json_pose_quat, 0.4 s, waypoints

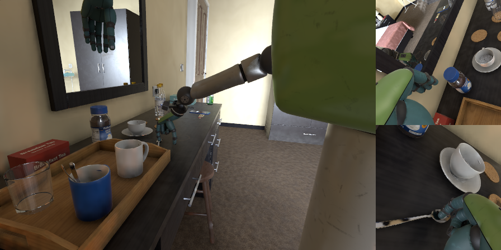R 681 7 21, -6 -3 -100, 90 43 -7, 49, tips 15 3 124, 15 90 125, 7 44 74, -10 40 66, -21 39 59. L 577 231 378, 0 0 -100, -100 -7 0, 96, tips 15 12 123, 21 -106 124, 4 -106 125, -13 -107 122, -28 -104 102. Camera -56 310 324, 84 -46 -28, -48 -88 3
{"right": {"position": [0.681, 0.007, 0.021], "rotation": [0.016, -0.531, -0.847, 0.031], "gripper": 0.049, "thumb": [0.015, 0.003, 0.124], "index": [0.015, 0.090, 0.125], "middle": [0.007, 0.044, 0.074], "ring": [-0.010, 0.040, 0.066], "little": [-0.021, 0.039, 0.059]}, "left": {"position": [0.577, 0.231, 0.378], "rotation": [0.000, 0.733, -0.680, 0.000], "gripper": 0.096, "thumb": [0.015, 0.012, 0.123], "index": [0.021, -0.106, 0.124], "middle": [0.004, -0.106, 0.125], "ring": [-0.013, -0.107, 0.122], "little": [-0.028, -0.104, 0.102]}}

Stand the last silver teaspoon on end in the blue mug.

{"right": {"position": [0.679, 0.012, 0.044], "rotation": [0.001, -0.488, -0.872, 0.027], "gripper": 0.028, "thumb": [0.016, 0.017, 0.106], "index": [0.016, 0.074, 0.107]}}
